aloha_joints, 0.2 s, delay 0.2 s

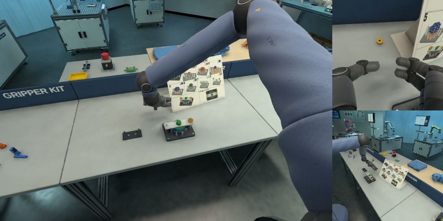R joints 102 20 -129 105 -63 -39 -81, 873 -144 88, 64 -22 -73, -26 -96 7, 35, tips 0 -30 159, 15 28 160, -15 28 160. Torso joints 794. Base. Head -13 44. Camera 138 -22 754, 70 -16 -70, -23 -97 0
[1.784, 0.344, -2.260, 1.833, -1.102, -0.687, -1.413, 0.23, 0.000, -0.030, 0.159, 0.015, 0.028, 0.160, -0.015, 0.028, 0.160, 0.794, 0.000, 0.000, 0.000, -0.228, 0.769]

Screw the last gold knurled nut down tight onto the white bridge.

[1.633, 0.291, -2.213, 1.665, -1.108, -0.959, -1.769, 0.23, 0.000, -0.030, 0.159, 0.015, 0.028, 0.160, -0.015, 0.027, 0.160, 0.795, 0.000, 0.000, 0.000, -0.228, 0.769]
